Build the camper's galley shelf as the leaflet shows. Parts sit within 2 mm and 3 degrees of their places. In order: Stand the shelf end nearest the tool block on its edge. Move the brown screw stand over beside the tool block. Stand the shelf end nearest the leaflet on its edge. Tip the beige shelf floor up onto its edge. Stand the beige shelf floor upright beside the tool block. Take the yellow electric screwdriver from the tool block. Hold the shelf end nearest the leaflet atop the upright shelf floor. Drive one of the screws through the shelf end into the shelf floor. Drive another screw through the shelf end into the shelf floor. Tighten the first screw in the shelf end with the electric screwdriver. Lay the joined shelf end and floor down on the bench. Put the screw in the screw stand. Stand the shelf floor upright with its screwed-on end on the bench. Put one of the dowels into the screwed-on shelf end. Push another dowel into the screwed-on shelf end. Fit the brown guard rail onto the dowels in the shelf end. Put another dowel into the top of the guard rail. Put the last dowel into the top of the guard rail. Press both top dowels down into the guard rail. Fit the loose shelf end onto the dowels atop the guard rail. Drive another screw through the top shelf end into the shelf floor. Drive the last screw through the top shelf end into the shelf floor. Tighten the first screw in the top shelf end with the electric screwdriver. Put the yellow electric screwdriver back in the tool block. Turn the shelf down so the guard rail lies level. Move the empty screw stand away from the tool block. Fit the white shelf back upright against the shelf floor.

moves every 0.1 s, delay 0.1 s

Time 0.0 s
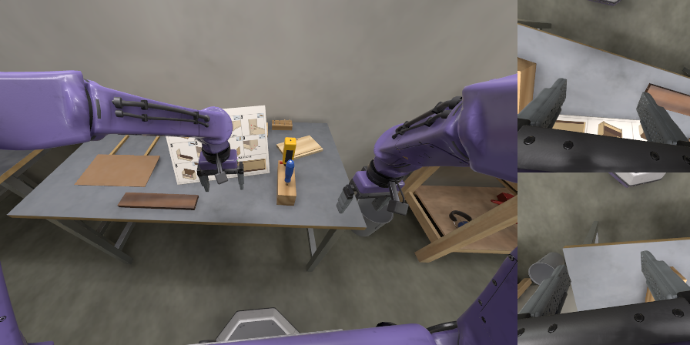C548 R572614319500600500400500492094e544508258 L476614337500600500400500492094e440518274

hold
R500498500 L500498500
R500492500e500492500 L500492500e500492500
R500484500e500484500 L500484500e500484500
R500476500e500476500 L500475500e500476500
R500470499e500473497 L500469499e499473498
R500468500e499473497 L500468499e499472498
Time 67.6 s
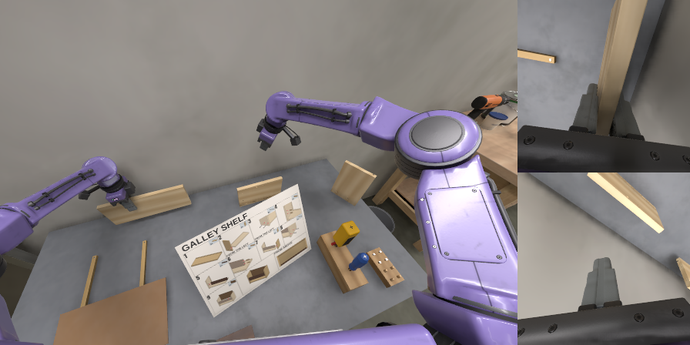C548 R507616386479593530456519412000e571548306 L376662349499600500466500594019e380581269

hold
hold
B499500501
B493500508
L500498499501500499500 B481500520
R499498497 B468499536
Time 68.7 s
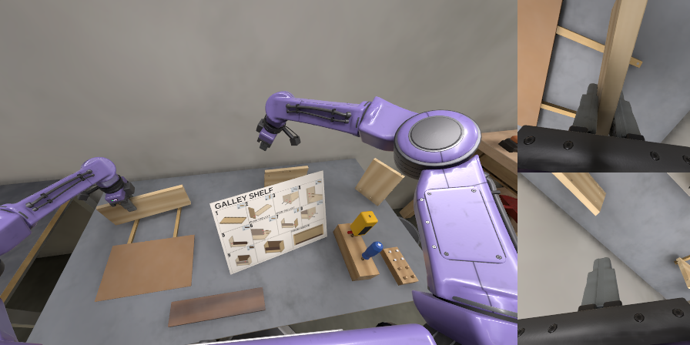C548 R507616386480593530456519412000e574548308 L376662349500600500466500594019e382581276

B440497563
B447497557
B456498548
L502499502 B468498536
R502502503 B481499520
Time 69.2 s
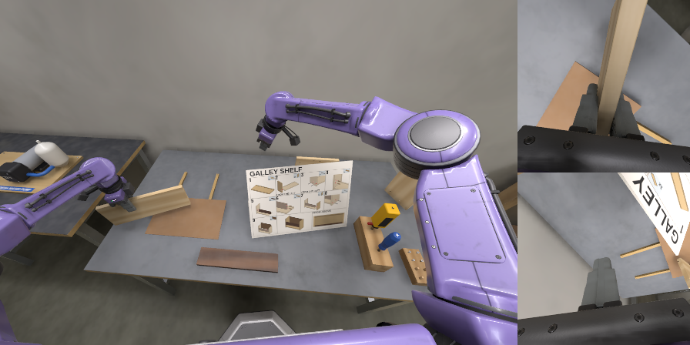C548 R507616387480593531456519412000e573549309 L376662349500600501466499594019e381581273

R504503504 L504500505 B493499504
B501499489
L503499504 B505499476
R503500501 L502498502 B506499463
L502497500 B507499451
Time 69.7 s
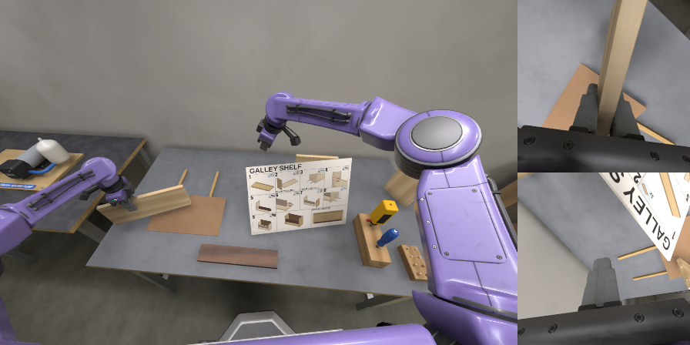C548 R507616386480593530456519412000e570548306 L376662349500600500466500594019e379581266

R503498498 B508499441
L503498501 B509499433
R503501501 B510499427
B511499424
L502498500 B511499425
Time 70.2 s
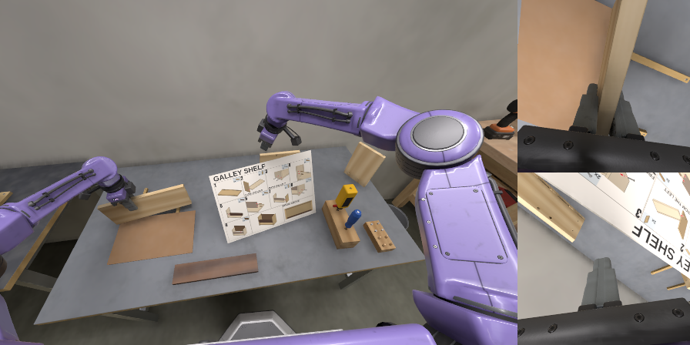C548 R508616386479593530456519412000e569548307 L377662349500600500466500594019e379581265

B510499428
B509499434
L500497498 B508499441
B507499452
R499499499 B505499464
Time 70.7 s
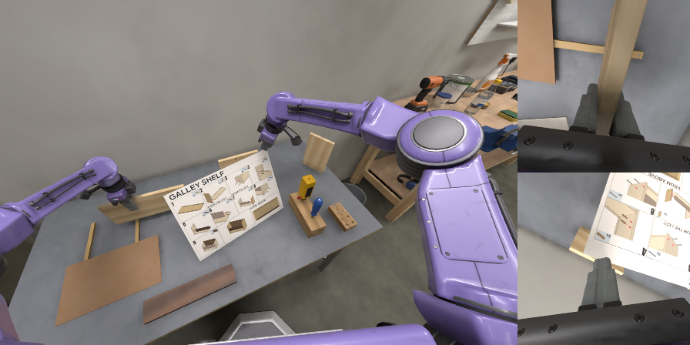C548 R508616386479593530456519412000e570548307 L377662349500600500466500594019e379581266

L499499498 B503499478
L498498498
R497498498 L498498497
hold
hold
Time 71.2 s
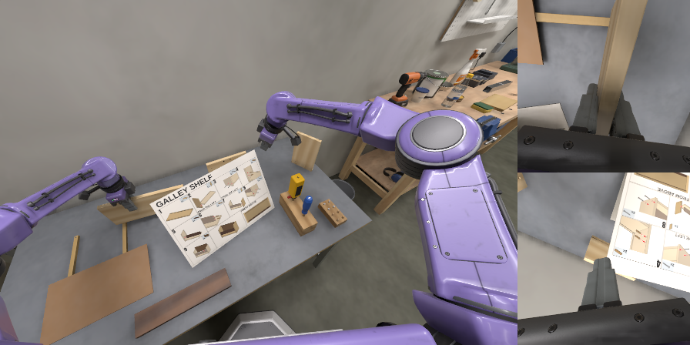C548 R507616386479593530456519412000e572548306 L376662349500600500466500594019e380581269

hold
L502495502501500499500 B500500500
L506479513506499499500
L511461525511499498500
L515446533515498497500
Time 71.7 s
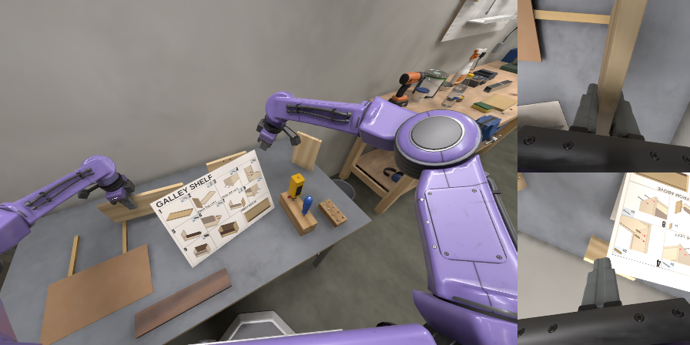C548 R507616386479593530456519412000e571548306 L377659351500600504465497594019e380580268

L517440535516498496500
L518438533517498496500e496487495
L518437530516499496500
L518436527516499496500
L518435524516499496500
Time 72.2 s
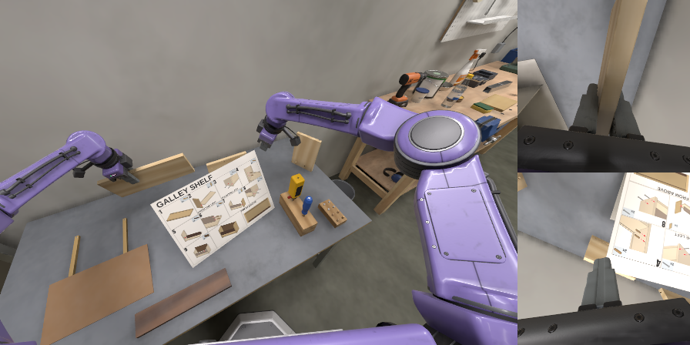C548 R507617386479593530456519412000e571549306 L384634365504596527462477590019e379574267

L519433521517499496500
L520432518516499496500e498487494
L521432515516499495500e498489494
L522432511516499494500e497490492
L522432508516499494500e497489492
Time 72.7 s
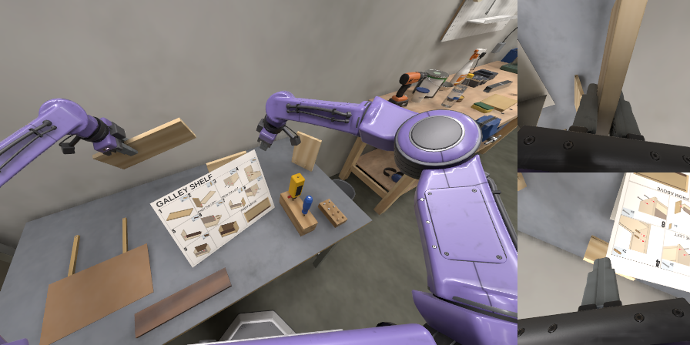C548 R507616386479593530456519412000e571548306 L392605374509587549459459581019e378567265

L522431505516500494500e497489491
L523431502515500494500e498490493
L524431499515501494500
L525433495515500494500
L526433491515501494500
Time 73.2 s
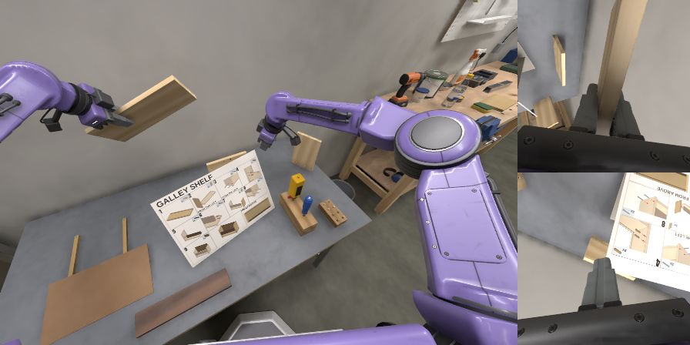C548 R507616386479593530456519412000e571548306 L402576376515573567455445570019e377563261

L527434487514501493500
L527435484514501492500
L529437481513502492500e498494491
L530439477513502492500
L532441473512503492500
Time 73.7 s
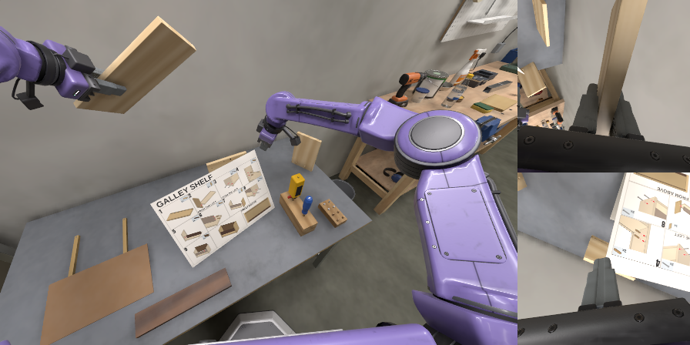C548 R507616386479593530456519412000e571548306 L414549370523556580450437559019e376558257

L534446470511503490500
L537460468507503489500
L540479469502503488500
L540509475494503487500
L538535482487503487500
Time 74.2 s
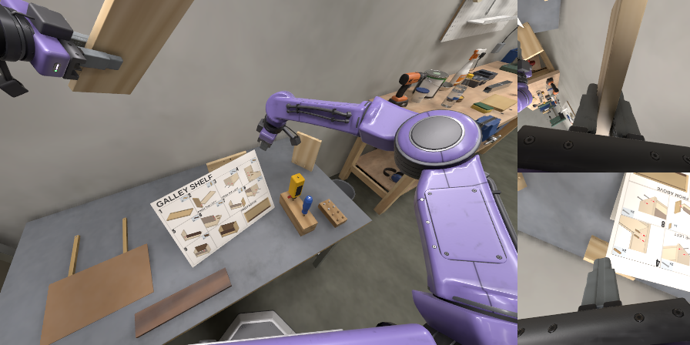C548 R507616386479593530456519412000e571548307 L429531358533543584442439554019e375556253

L535551485482502487500e498509501
L532555485480501488500
L529554481479500489500
L527551478479499490500
L524548475479498491500
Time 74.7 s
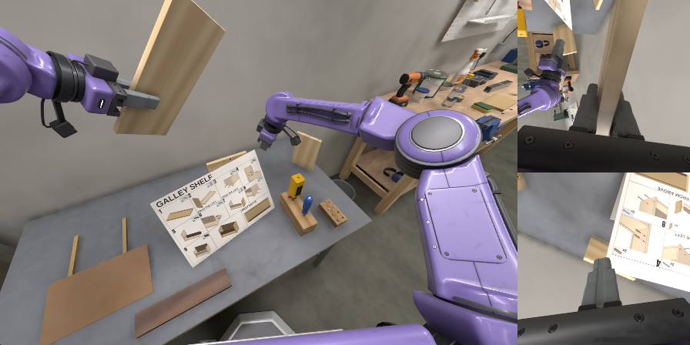C548 R507616386479593530456519412000e571548306 L444553350543557570435467568019e374558252

L522545474478498491500
L520542474478498492500
L518540473478497493500
L517537471478497494500
L515534470478496495500e500505503
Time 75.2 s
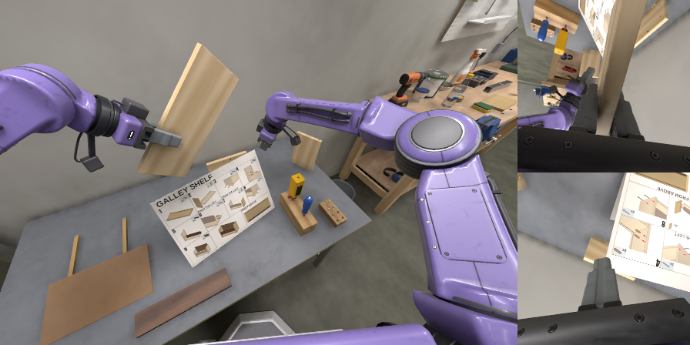C548 R507616386479593530456519412000e571548306 L453572339548572550429498571019e374560252

L514531469478496495500
L513527470480496496500
L509518479486497497500
hold
hold
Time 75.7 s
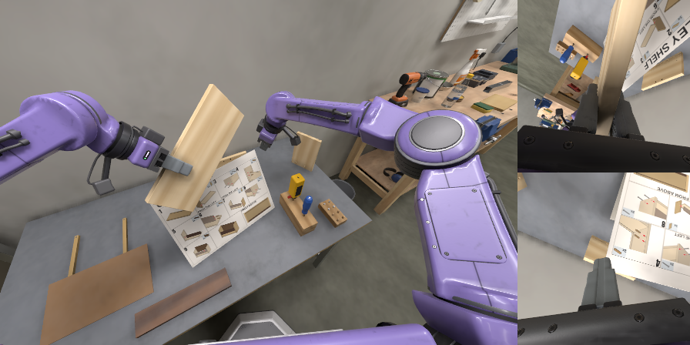C548 R507616386479593530456519412000e571548306 L458585328550581530426522563019e374561253

hold
hold
L504506489494498498500
L508513478486497497500
L511517470480495497500
L512515468478495497500
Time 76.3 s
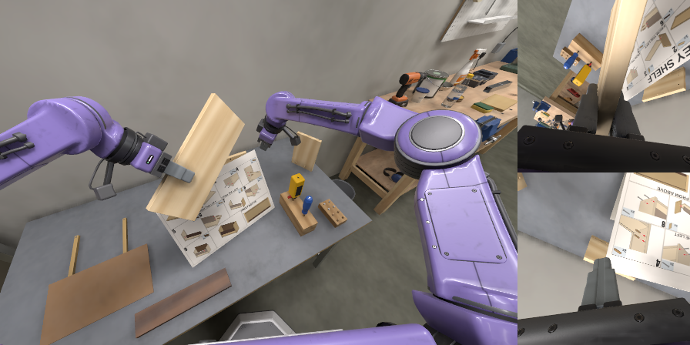C548 R507616386479593530456519412000e571548306 L460588323551583522425530559019e374561253

L513512469478495497500
L513510469478495496500
L513509472478495496500
L513511474478495496500
L513514476478495496500
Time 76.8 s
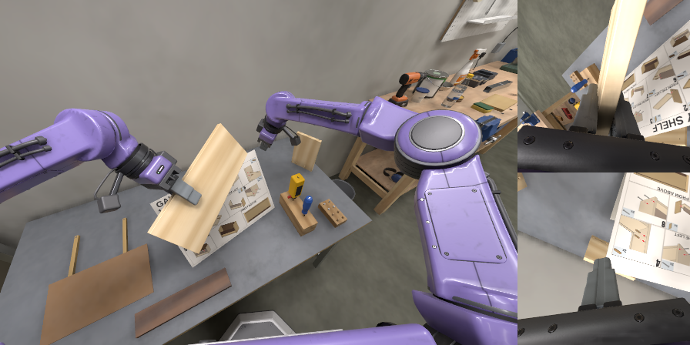C548 R507616386479593530456519412000e571548306 L465593310554584497423550538019e375560255

L512517477478496496500
L513518479478496496500e502508509
L513517480479496496500
L514515481479495495500
L515513482479495495500
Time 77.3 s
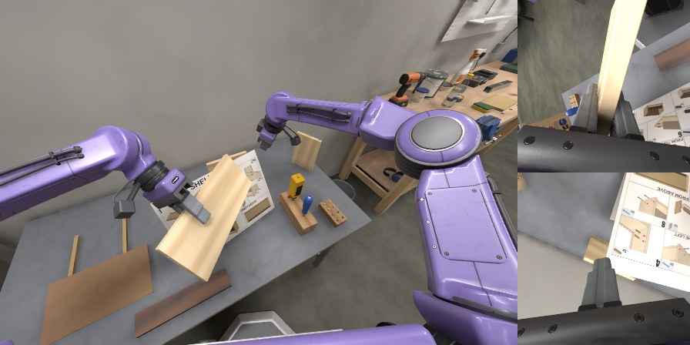C548 R507616386479593530456519412000e571548306 L471601301559576473424563513019e376562259

L516511483478495495500
L516510485478495495500
L518508487479494494500
L519507489479493494500
L520505492479493494500
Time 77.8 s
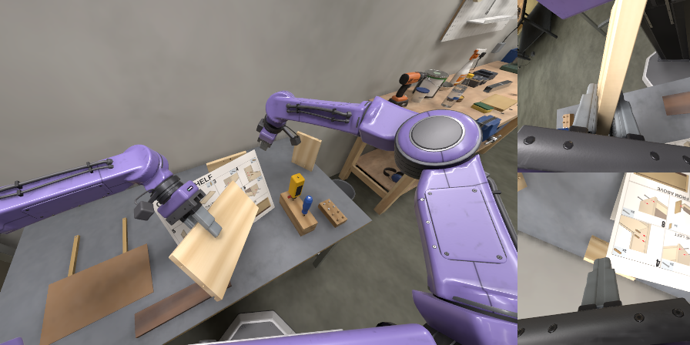C548 R507616386479593530456519412000e571548306 L478606294567559455429569485019e378564264

L521505494479492494500e506513513
L523504497480491493500e507514513
L524504499480491493500e507516513
L524504503481490493500e508515513
L525504506481489493500e508516513
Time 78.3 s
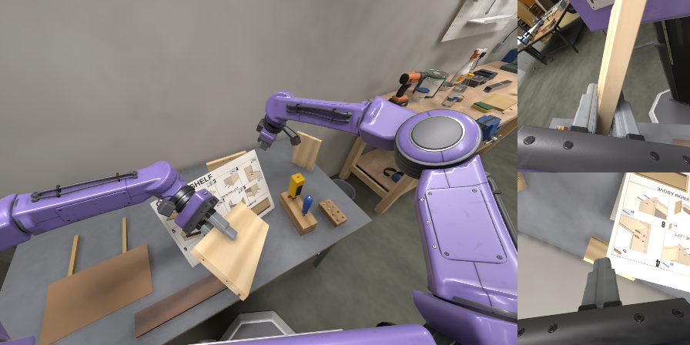C548 R507616386479593530456519412000e571548306 L488608292577537448439565455019e380569269

L526505509481488494500e507517512
L527505511481488494500
L527507514482487494500
L528507517482486495500
L528509520483485495500
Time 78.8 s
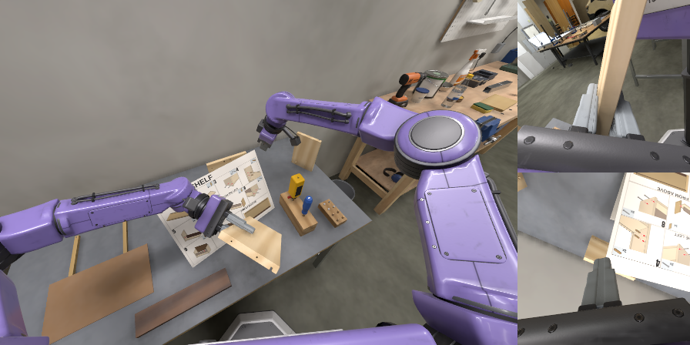C548 R507616386479593530456519412000e571548306 L499612297588515456455553428019e384577275

L528510521483485496500
L528513522483484497500
L527515523483484497500
L527518524483484498500
L526520525483484499500
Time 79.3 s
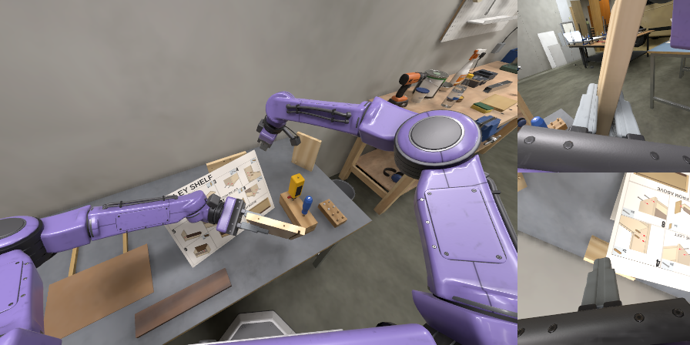C548 R507616386479593530456519412000e571548306 L511617307597501475476533409019e389586280

L526522525483484500500
L525524523483484500500
L524527521483484501500
L522527518484485502500
L515519512489490501500
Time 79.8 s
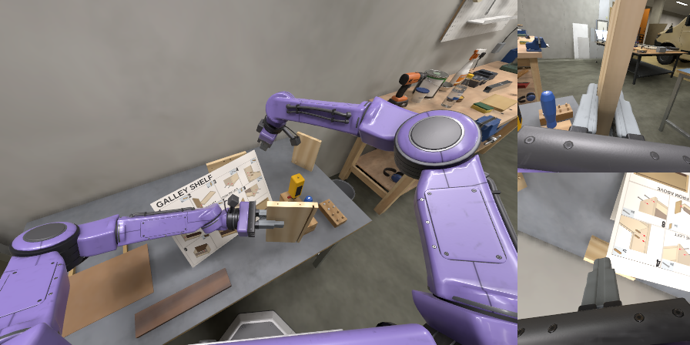C548 R507616386479593530456519412000e571548306 L522628317600499499499508400019e396597283

L507509506
L502501502499498500500
L500499500
hold
L500498500500500499500
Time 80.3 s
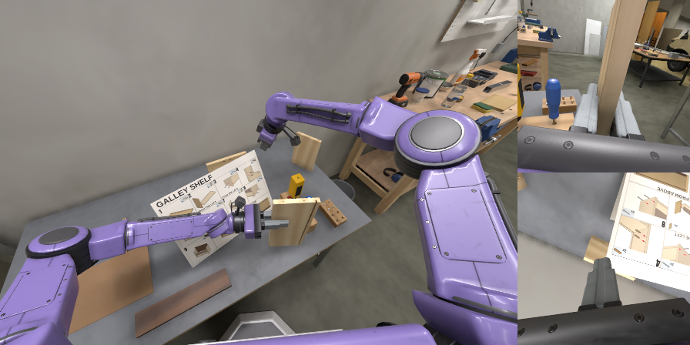C548 R507616386479593530456519412000e571548306 L525632319600500506506501400019e399602283

L500500500
L499507500
L498516499499500500500
L498519499
L498518499
L499514499
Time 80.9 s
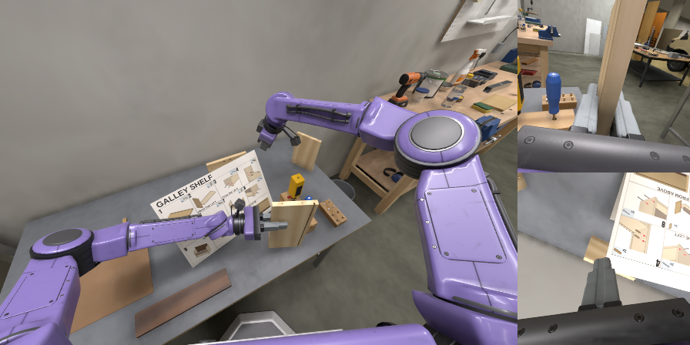C548 R507616386479593530456519412000e571548306 L525636319600500506506500400019e400604283

L500511499
L500506499
hold
hold
hold
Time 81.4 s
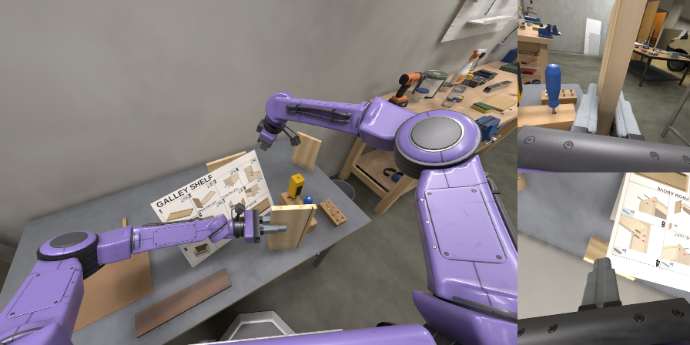C548 R507616386479593530456519412000e571548307 L525640319600500506506500400019e401606283

hold
L500502500499500501520
hold
hold
L500500500500500500500
L497500500e497503497
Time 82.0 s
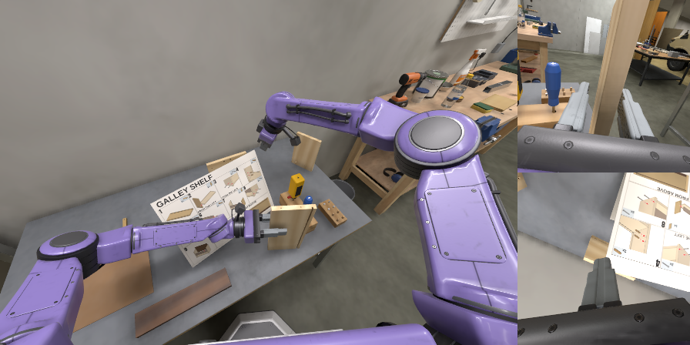C548 R507616386479593530456519412000e571548306 L525641319600501506506499400039e401606283

L491499500
L483498499
L474497498
L466499498
L461500497
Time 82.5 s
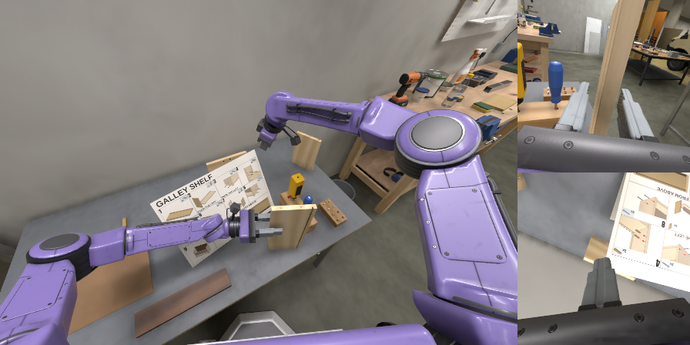C548 R507616386479593530456519412000e571548306 L520640319600501506506499400039e397605280

L467500498
L480499499
hold
hold
hold
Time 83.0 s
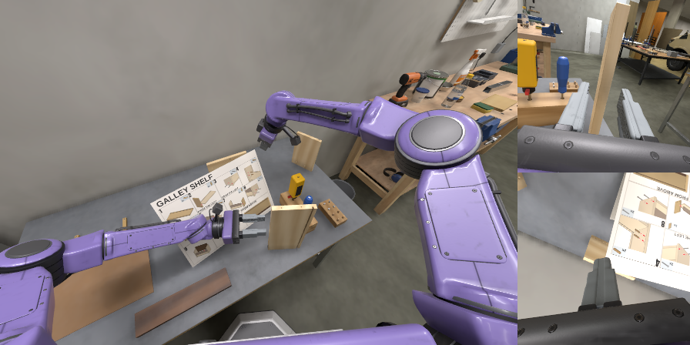C548 R507616386479593530456519412000e571548307 L508640318600501506506499400039e390601276

hold
hold
hold
hold
hold
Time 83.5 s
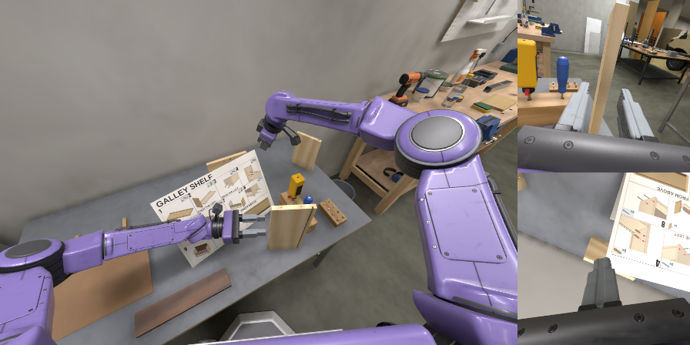C548 R507616386479593530456519412000e571548306 L508640318600501506506499400039e390601276

R511505494497506499518
R522510487493513498535
R531513482490518498500
R534514480490519498518
R533514480490519498500
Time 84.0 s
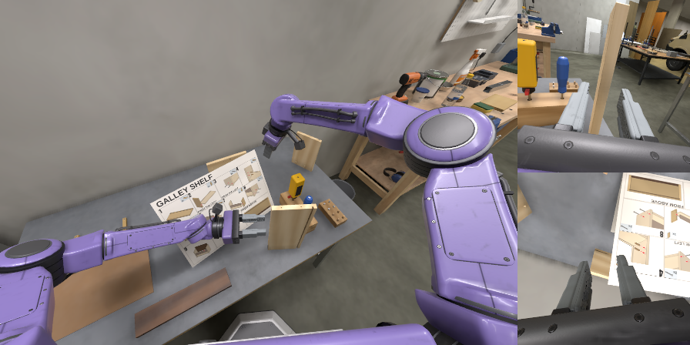C548 R514619382485596526444513418049e573546305 L508640318600500506506499400039e390601276

R533515480489519497517
R532514480489520497500
R532514480489520497500e511497496
R532514480489519497500
R532514480489519497500
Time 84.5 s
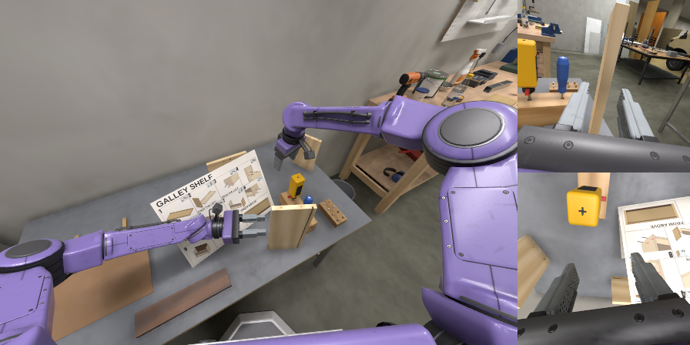C548 R529625374494599514423504437070e578543303 L508640318600500506506499400039e390601276

R532514480489519497500
R530513481490518497500
R521509486493513498500
hold
hold
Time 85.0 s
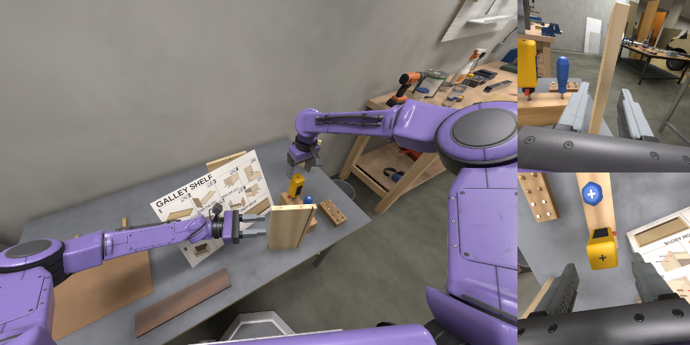C548 R540631366500600501409500458070e582542301 L508640318600501506506499400039e390601276

hold
hold
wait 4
R499513500
R499526499
R500541499e498519510
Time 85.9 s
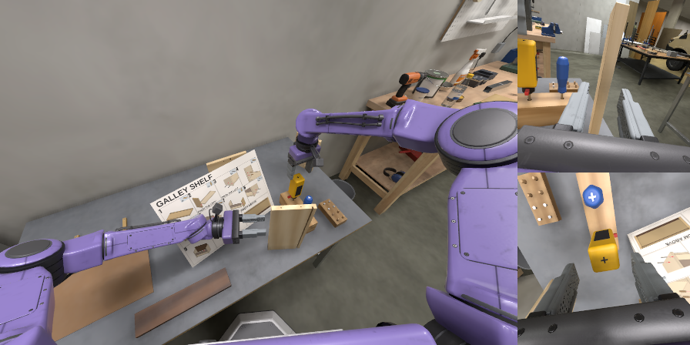C548 R541631366500600500409500458070e582543302 L508640318600501506506499400039e390601276

R500546499e498523511
R500547500
R500542500
R500531500
R500521499
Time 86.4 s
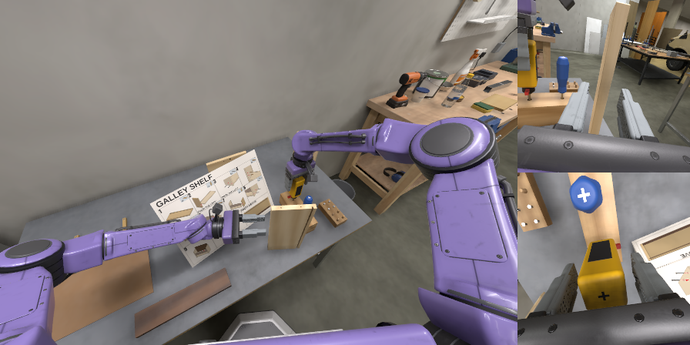C548 R540650366500600500409500458070e580552306 L508640318600501506506499400039e390601275

hold
hold
R500501500
R500500500
R500500500500500500460
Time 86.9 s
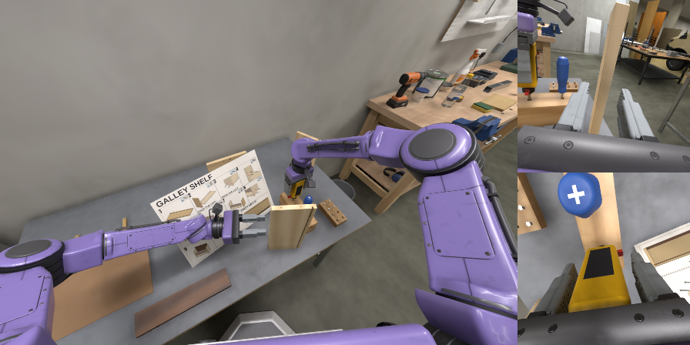C548 R541656366500600500409500458070e580554307 L508640318600501506506499400039e390601276

R500499500500500500460
R500499500500500500460
R500500500500500500490
R500500500500500500490
R500500500500500500490
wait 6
R500491500
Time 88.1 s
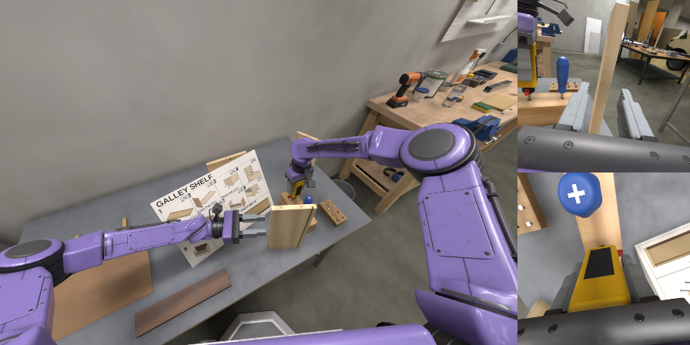C548 R541656366500600500409500458046e579555307 L508640318600501506506499400039e390601276

R500481500
R500468500
R499459499e508481491
R500451499
R500451499
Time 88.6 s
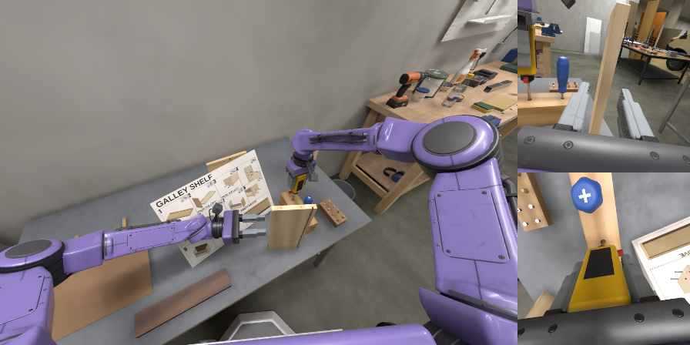C548 R541645366500600500409500458046e581550305 L508640318600501506506499400039e390601275

R500465500
R500482500
R500494500
hold
hold
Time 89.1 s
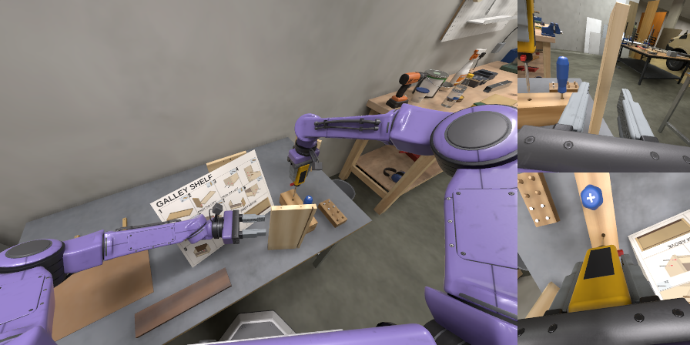C548 R541634366500600500409500458046e583544302 L508640318600501506506499400039e390601275

L500481499
L500462499
L500447500
L500444499
L500444499
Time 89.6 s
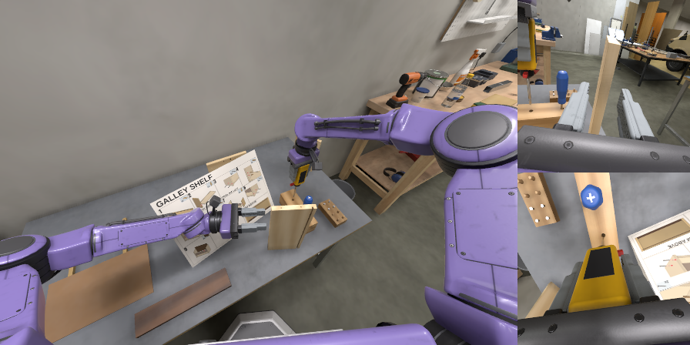C548 R541634366500600500409500458046e583544302 L508628318600501506506499400039e388595275

L500444499
L500444500
L500443500e492474495
L500443500e493473495
L500446499
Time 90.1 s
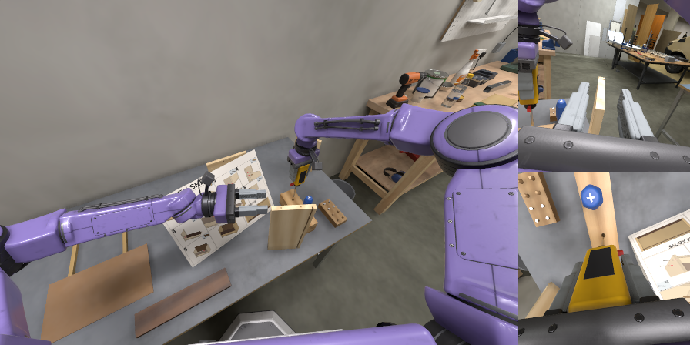C548 R541634366500600500409500458046e582544302 L508603318600501506506499400039e384582274

L500463499
L500481499
hold
hold
hold
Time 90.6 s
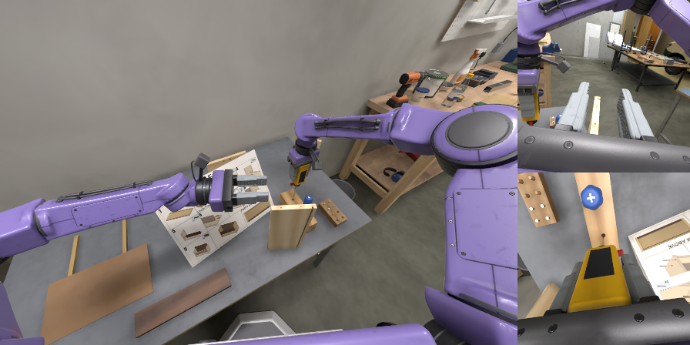C548 R541634366500600500409500458046e582544302 L508591318600501506506499400039e382575273

hold
hold
B504500496
B517500486
B533499472
B545498461
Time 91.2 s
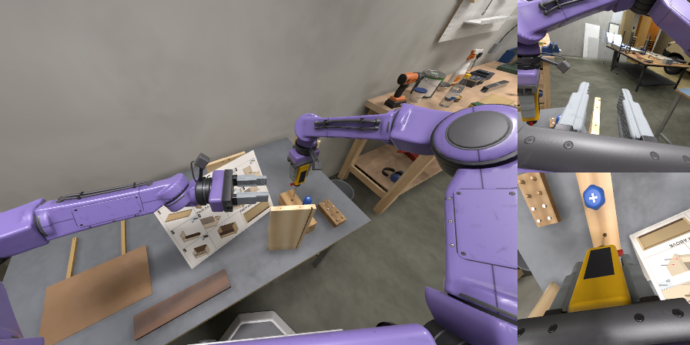C547 R541633366500600500409500458046e583544304 L508591319600500506506500400039e382575275

R502504507 B548498458
B544499464
B531499475
B514500488
R498494491
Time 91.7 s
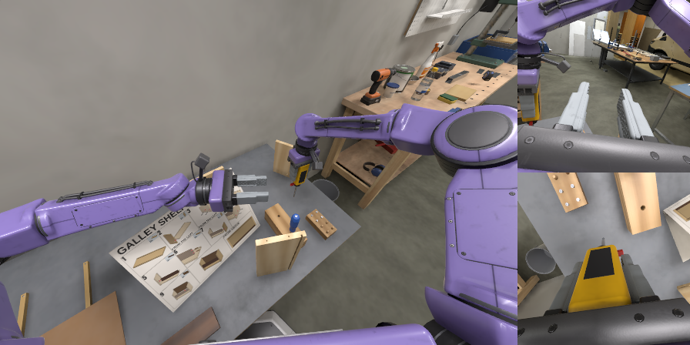C548 R541635364500600499409499458046e582544299 L508592318600501506506498400039e382575269

hold
hold
R500500502
hold
hold
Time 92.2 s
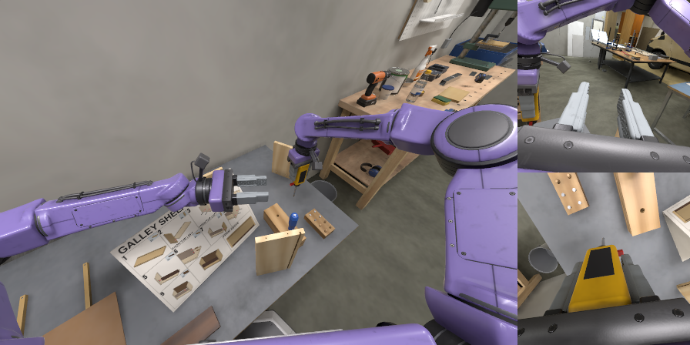C547 R541634366500600500409500458046e583544304 L508591319600501506506500400039e382575274

hold
hold
hold
hold
hold
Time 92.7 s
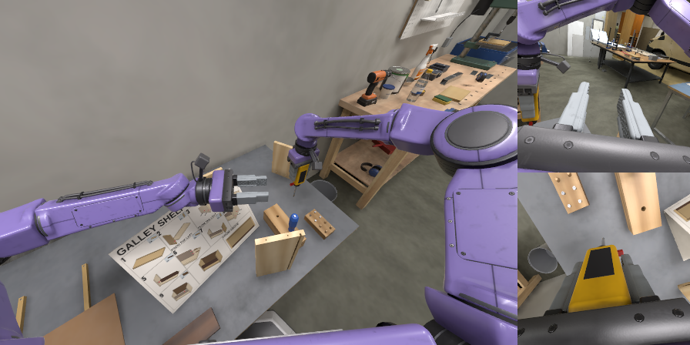C548 R541634366500600500409500458046e583544303 L508591319600501506506500400039e382575274

hold
L491500505507504502500
L481500510513508504500
L474501516518511506500
L472502519519512507500
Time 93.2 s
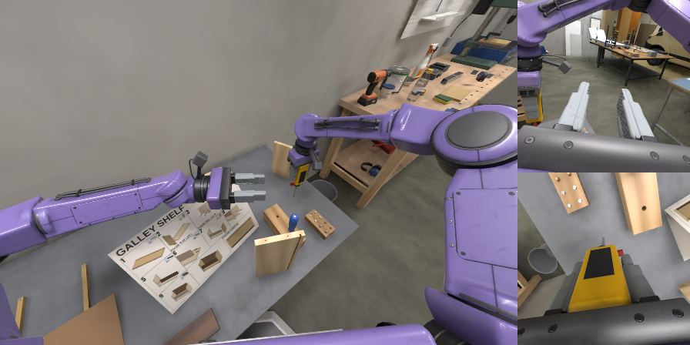C548 R541634366500600500409500458046e582544302 L505591320600502502502506400039e382573273

L472502520519512507500
L473502519519512507500
L473502518519512507500
L473502518520512507500
L472502518520512507500
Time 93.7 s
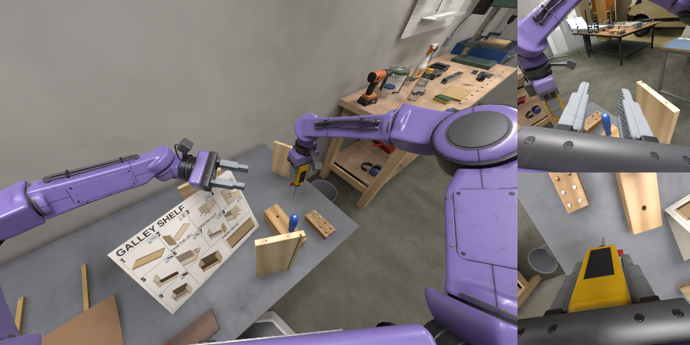C548 R541634366500600500409500458046e582544302 L493592328598514487483533407039e384568274

L472502519520512507500
L471502519519512507500
L472503519519512507500
L472505519519512507500
L472507520519512507500
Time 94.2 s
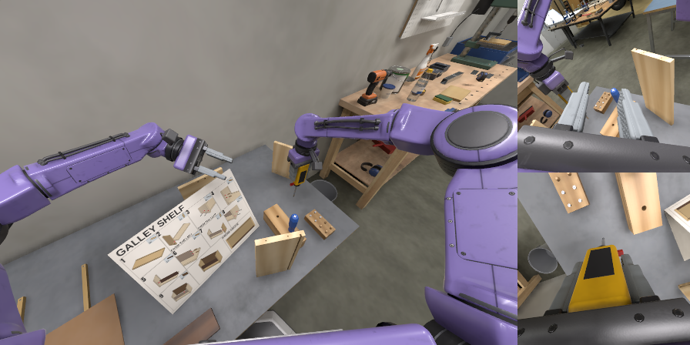C548 R541634366500600500409500458046e582544302 L481593337592529476463555425039e388566278

L472510520519512507500
L473513519519512507500e511503511
L474516518520512507500
L475519518520511507500
L476522517519511507500
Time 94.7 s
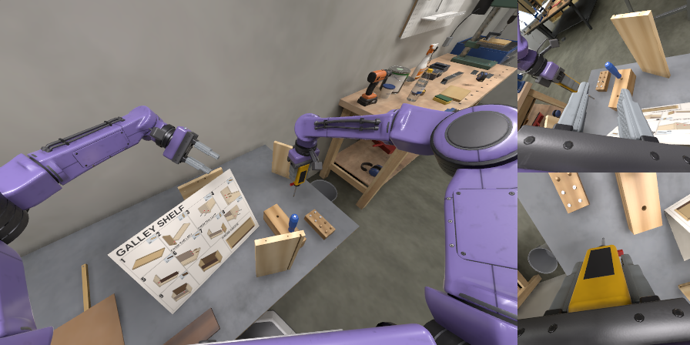C548 R541634366500600500409500458046e582544302 L469598345584546471445568452039e393566283

L477525516519512507500
L479527515519512507500
L480528515519512507500
L480528514520512507500
L480528514520511507500
